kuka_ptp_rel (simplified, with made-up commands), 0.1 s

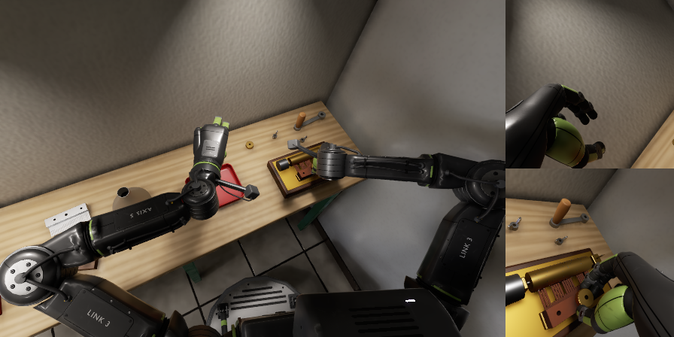R joints 128 29 -120 112 82 -84 114, 484 -149 90, 2 -1 -100, 81 -59 2, 20, tips 16 30 124, 24 66 126, 6 64 125, -10 40 62, -21 40 56. L joints 114 57 -95 130 35 -64 78, 518 149 216, 64 -9 -76, -74 17 -65, 33, tips 15 -23 125, 23 -70 125, 6 -71 125, -10 -40 66, -22 -39 60. Torso joints 244. Base. Camera 111 175 799, 47 -15 -87, -12 -99 10

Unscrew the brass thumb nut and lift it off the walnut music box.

R: PTP_REL {A1 -0.30, A2 4.55, A3 0.13, A4 1.55, A5 -2.15, A6 6.68, A7 -11.75}
R: GRIP(5.1)
R: SET_ring({ring_x 0.0, ring_y 0.0, ring_z -1.5})
R: SET_little({little_x -0.2, little_y -0.1, little_z -1.0})
L: PTP_REL {A1 -0.07, A2 0.02, A3 -0.03, A4 0.02, A5 -0.11, A6 0.02, A7 0.05}
